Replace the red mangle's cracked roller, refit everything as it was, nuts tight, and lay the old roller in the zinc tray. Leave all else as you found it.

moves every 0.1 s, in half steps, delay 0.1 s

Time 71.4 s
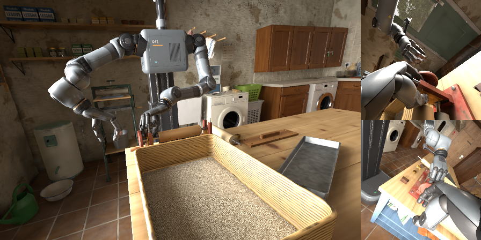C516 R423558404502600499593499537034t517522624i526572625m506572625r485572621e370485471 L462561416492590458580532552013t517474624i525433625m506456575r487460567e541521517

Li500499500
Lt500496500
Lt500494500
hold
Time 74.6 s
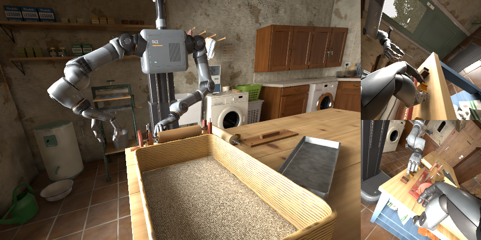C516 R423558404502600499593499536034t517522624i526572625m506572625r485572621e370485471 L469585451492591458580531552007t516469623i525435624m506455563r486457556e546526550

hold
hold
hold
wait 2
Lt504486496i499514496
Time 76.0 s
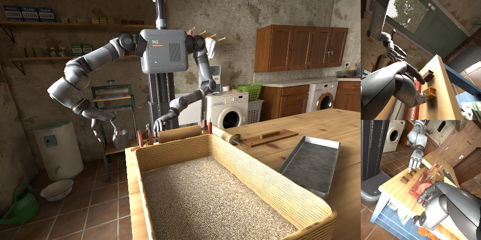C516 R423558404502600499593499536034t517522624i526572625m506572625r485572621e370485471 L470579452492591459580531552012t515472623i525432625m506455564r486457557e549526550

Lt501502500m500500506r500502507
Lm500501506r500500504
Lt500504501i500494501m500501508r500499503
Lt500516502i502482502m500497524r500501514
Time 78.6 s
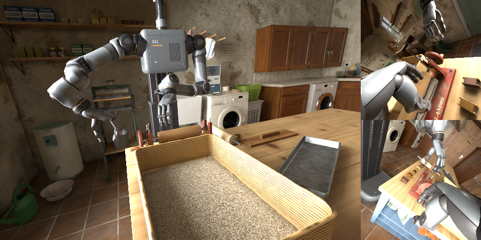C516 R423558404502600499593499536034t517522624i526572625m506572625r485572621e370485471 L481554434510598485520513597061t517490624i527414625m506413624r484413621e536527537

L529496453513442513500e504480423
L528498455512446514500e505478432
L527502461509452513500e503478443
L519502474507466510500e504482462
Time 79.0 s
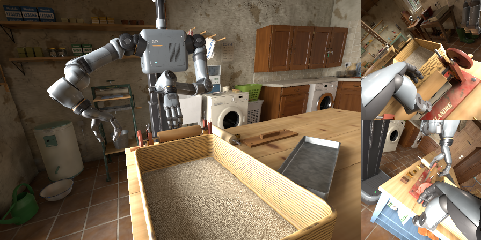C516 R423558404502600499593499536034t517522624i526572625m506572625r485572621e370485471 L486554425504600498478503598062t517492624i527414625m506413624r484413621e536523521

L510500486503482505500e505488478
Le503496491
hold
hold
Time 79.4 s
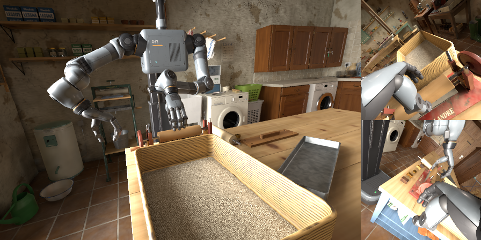C516 R423558404502600499593499536034t517522624i526572625m506572625r485572621e370485471 L488554422500600501466500594062t517492624i527414625m506414624r484413621e537521515

hold
hold
L498518501e514496496
L499536503e523492492
L501550502e515496497
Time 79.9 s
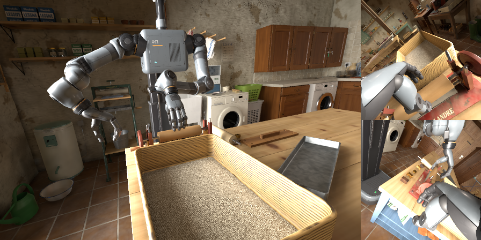C516 R423558404502600499593499536034t517522624i526572625m506572625r485572621e370485471 L488555422500600500467500594062t517492624i527414625m506414624r484413621e538520515

L500552500e503502505
L500536500e501504504
Le501502502
hold
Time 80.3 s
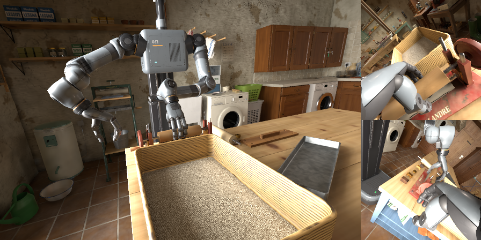C516 R423558404502600499593499537034t517522624i526572625m506572625r485572621e370486471 L488565422500600501467500594062t517492624i527414625m506414624r484413621e539520514

hold
L501500502
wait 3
Lt500494500i499506500m500506500r501506500
Lt500489500i499511500m500511500r501511500
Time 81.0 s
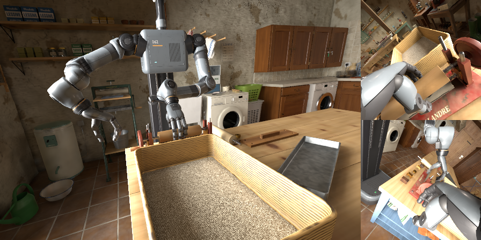C516 R423558404502600499593499536034t517522624i526572625m506572625r485572621e370486471 L488565423500600500467500594062t517492624i527414625m506414624r484414621e540520515

Lt500488500i499512500m500512500r501512500
Lt500489500i499512500m500512500r501512500
L499500503t500498500i500501500m500501500r500499500
Lt501483496i499509498m500504498r500502500
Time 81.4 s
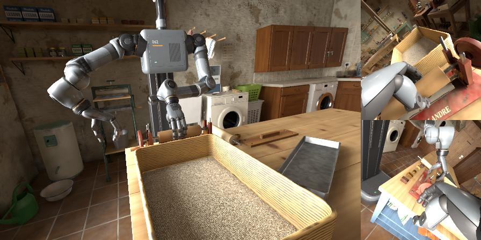C516 R423558404502600499593499536034t517522624i526572625m506572625r485572621e370486471 L488565422500600500467500594043t517484624i526425625m506425625r485425621e540520515

Lt503463489i499518495m500508497r500505499
Lt505452480i498528491m500515495r501508499
hold
Lt506452479i497531490m500518495
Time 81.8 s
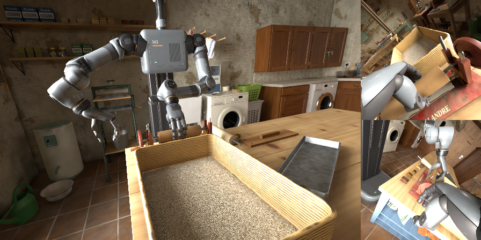C516 R423558404502600499593499536034t517522624i526572625m506572625r485572621e370486471 L488565423501600501467500594040t517481623i526424625m506423624r485424621e540520515

L500492500r501508498
L503480501
L503458501
L503434501
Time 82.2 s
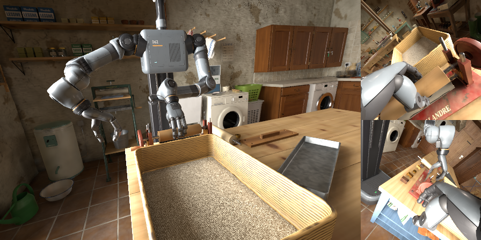C516 R423558404502600499593499536034t517522624i526572625m506572625r485572621e370486471 L489563423501600501467499594040t516481624i526425625m506425624r485424621e540520515

L500414500e511486481
L498412501e522478469
L500416500e519478466
L500420500e519474464
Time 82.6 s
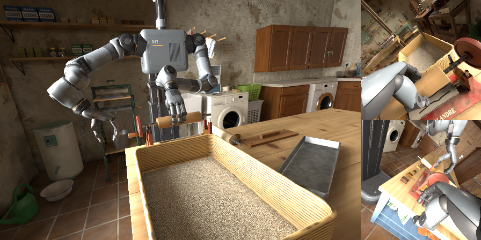C516 R423558404502600499593499536034t517522624i526572625m506572625r485572621e370485471 L489547423501600500467500594040t516482624i526425625m506425624r485425621e542518511

L507412500t507451478i498529491m500516495e535462455
L522404500e544456457
L549416499498500501500e545470480
L582446497e553486511
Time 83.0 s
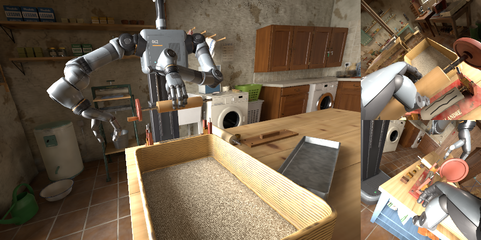C516 R422558404502600499593499536034t517522624i526572625m506572625r485572621e370485471 L492529423500600500467500594040t517481624i526425625m506425624r485425620e549511503

L603482497499500503500e562496533
L609502495e564500547
L609512495499500503500
L608514496e546504556
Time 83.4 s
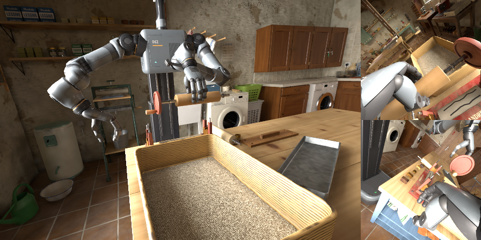C516 R423558404502600499593499536034t517522624i526572625m506572625r485572621e370485471 L513527421499600500467500594040t517481624i526425625m506425624r485425620e561509508

L606514497498500501500
L606514497
L609514498499498503500
L609514498
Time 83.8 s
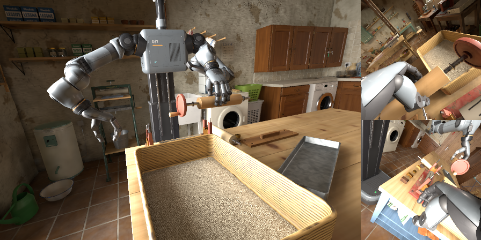C516 R423558404502600499593499536034t517522624i526572625m506572625r485572621e370485471 L536531420497600499467500594040t517481624i526425625m506425624r485425620e571509519

L608514496498500501500
L608514496498500501500e536480534
L608514496499500503500e534478530
L608512496e528480525
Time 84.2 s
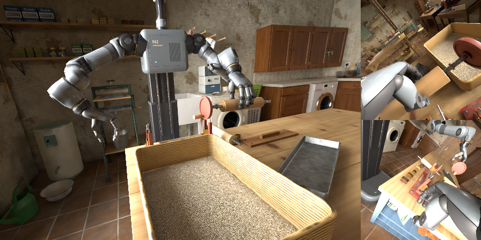C516 R423558404502600499593499536034t517522624i526572625m506572625r485572621e370485471 L559535419495600499467499594040t517481624i526425625m506425624r485425620e578506528

L606518497497500502500e523482521
L602526498e520484516
L589542497498498501500
L568564498
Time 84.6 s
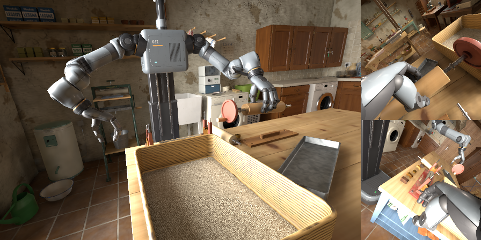C516 R423558404502600499593499536034t517522624i526572625m506572625r485572621e370485471 L582541418493600498467499594040t517481624i526425625m506425624r485425620e583502532

L542586499
L517600501500500500500
L501604502
L497606502
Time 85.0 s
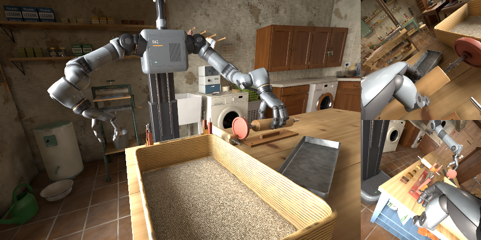C516 R423558404502600499593499536034t517522624i526572625m506572625r485572621e370485471 L590561417493600499466499594040t517481624i526425625m506425624r485425620e581505532

L495590503
L495560503
L494536502
L496524501
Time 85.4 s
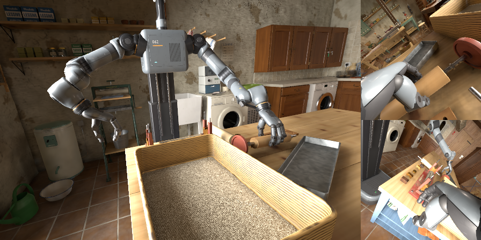C516 R423558404502600499593499536034t517522624i526572625m506572625r485572621e370485471 L590578417493600498466499594040t517481624i526425625m506425624r485425620e575509529

L496516501
L498506501
L498502501
hold
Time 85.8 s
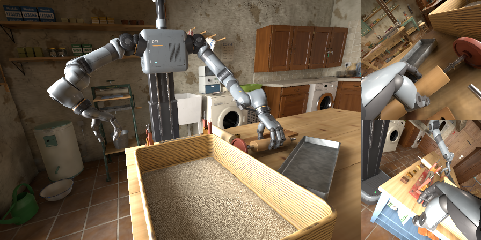C516 R423558404502600499593499536034t517522624i526572625m506572625r485572621e370485471 L590581417493600498466500594040t517481624i526425625m506425624r485425620e573510528

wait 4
L499504503t502473493i499515497m500508498r500503500
L501504502t500501500i500501500m500501500r500501500
L501502502i500499500m500499500r500499500
Lt500501500i500498500m500498500r500498500
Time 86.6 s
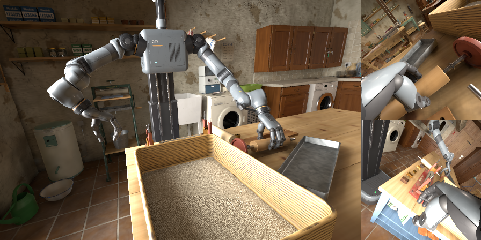C516 R423558404502600499593499536034t517522624i526572625m506572625r485572621e370486471 L590581417493600498466500594043t517483624i526424625m506424625r485424621e573510528

L501500502t500501500i500498500m500497500r500497500
L503498501i500498500m500497500r500497500
L503496501t500508499i501492500m500492500r499492500
L501490502t500511500i501486500m500489500r499488500
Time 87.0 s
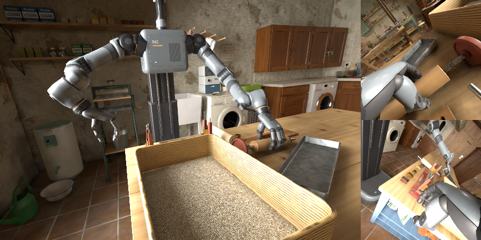C516 R423558404502600499593499536034t517522624i526572625m506572625r485572621e370486471 L590581417493600498466499594047t517485624i526421625m506421625r485421621e573510528

L500474500t500508500i501490500m500492500r499491500
L500456500t500503500i500497500m500498500r500497500
L502446499i500503500m500502500r500502500
L500448500t500499500i500504500
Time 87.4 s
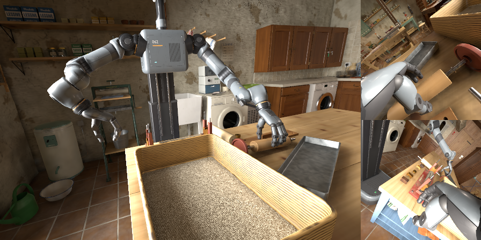C516 R423558404502600499593499536034t517522624i526572625m506572625r485572621e370486471 L590575417493600498466500594066t517493624i527411625m506412625r484412621e575509529

L500466500
hold
Le507492500
hold
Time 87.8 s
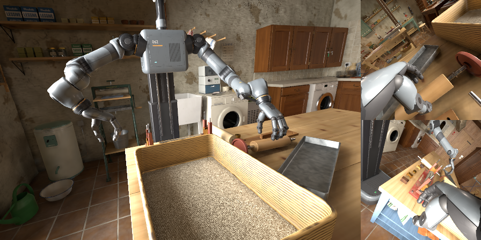C516 R423558404502600499593499536034t517522624i526572625m506572625r485572621e370486471 L590569418493600498466499594062t517493624i527414625m506414625r484413621e577508531

hold
hold
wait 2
L499500498
hold
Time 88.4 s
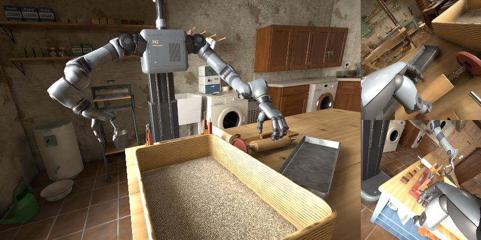C516 R423558404502600499593499536034t517522624i526572625m506572625r485572621e370485471 L590569417493600498466499594062t517493624i527414625m506414625r484413621e578507531

hold
hold
R533478510493500497500 L500496500t500495500i500505500m500506500r501506500
R565456519487500494500 L494488502500504500500t500489500i499511500m500511500r501511500
R580446524483500492500 L468468509500524500500t500488500i499512500m500512500r501512500
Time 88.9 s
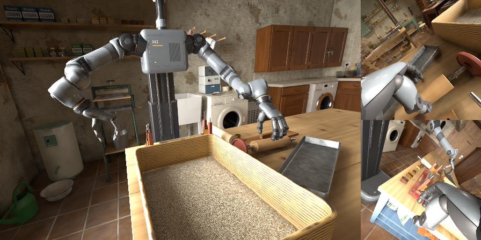C516 R425556405503600497593499536034t517522624i526572625m506572625r485572621e370485471 L590569417493600498466499594061t517492624i527415625m506415625r484415621e578507530

R581448526483500492500 L440452518499544498500t500489500i499510500m500505500r501506500
R579448522483500492500 L422448523501556497500t500497500m500505500r500505500
R579450522483500492500 L414456525501562497500t500498500
R580458524483500492500 L411460525501564497500t500497499i500503499
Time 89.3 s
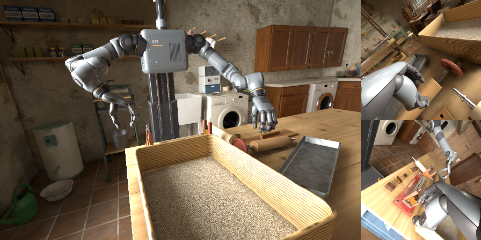C516 R442545409507599485593499537034t517522624i526572625m506572625r485572621e367483474 L579561420494600500493500600037t517480624i526428625m506425625r485425621e583503534

R580472524483500492500 L413462524499564498500t501483496i499510497m500505498
R567512518486500493500 L413462524499564498500t500497500i500502500m500501500
R547552513489500495500 L413460524499564498500t499503501i500497501
R523572506493500497500 L411460525499564498500t499508502m500498501
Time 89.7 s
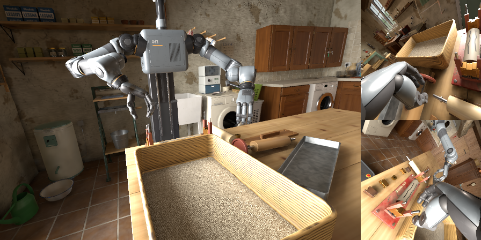C516 R459540413512596473593499536034t517522624i526572625m506572625r485572621e368485474 L561553426497600501538500592021t518470622i525435623m506430624r485428621e588496535

R506572501 L410462523499564498500
R499566498 L411466525497564499500
R498556501 L414474525498562501500
R501536502 L420504524498558501500
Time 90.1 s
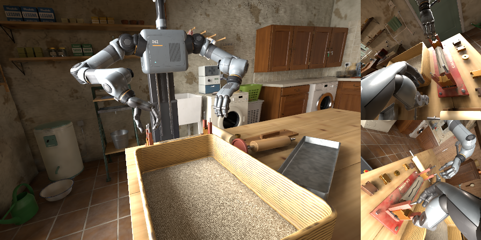C516 R462555414513595470593499536034t517522624i526572625m506572625r485572621e371493476 L542545431500600500576500565032t517478624i526429625m506429625r485428621e590492530

R500518500 L433538518498550501500
R500508500 L457564511500530500500
L482574505500512500500
L497556502
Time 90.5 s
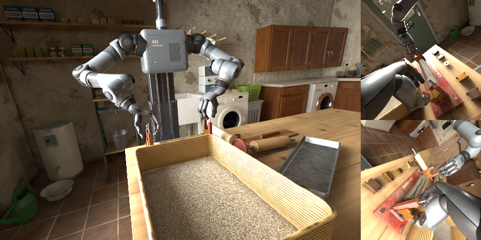C516 R462560414513595470593499536034t517522624i526572625m506572625r485572621e373495476 L529551435500600500593500536032t517478624i526429625m506429625r485428621e586495523

L501530502
hold
L500502500
hold
